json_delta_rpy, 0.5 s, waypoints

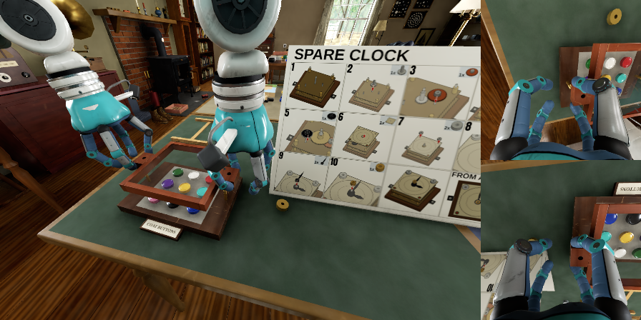R 358 -58 82, 1 -7 -100, 95 31 -1, 43, tips 0 -27 123, 29 0 123, 0 29 123, -27 0 123. L 465 159 76, -5 -19 -98, 32 -93 16, 42, tips 0 31 123, 25 0 122, 0 -25 122, -30 0 123. Base. Head -10 37. Camera 162 -15 271, 79 -14 -60, -17 -98 0

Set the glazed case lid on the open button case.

{"right": {"position": {"x": -1.6, "y": 9.1, "z": -11.8}, "rotation": {"roll": 1.1, "pitch": 0.3, "yaw": -0.3}, "grip": 0.22, "thumb": {"thumb_x": 0.0, "thumb_y": -0.2, "thumb_z": 0.0}, "index": {"index_x": -27.0, "index_y": 0.0, "index_z": -12.0}, "middle": {"middle_x": 0.0, "middle_y": -30.0, "middle_z": -14.0}, "ring": {"ring_x": 0.0, "ring_y": 0.0, "ring_z": 0.1}}, "left": {"position": {"x": -0.7, "y": 8.5, "z": -8.9}, "rotation": {"roll": 0.8, "pitch": 0.0, "yaw": -0.3}, "grip": 0.27, "thumb": {"thumb_x": 0.0, "thumb_y": -5.6, "thumb_z": -1.1}, "index": {"index_x": -2.0, "index_y": 0.0, "index_z": -0.3}, "middle": {"middle_x": 0.0, "middle_y": 2.0, "middle_z": -0.3}, "ring": {"ring_x": 6.6, "ring_y": 1.0, "ring_z": -2.0}}, "base": {"forward": -0.9, "left": 0.0, "turn_left": 0.0}}
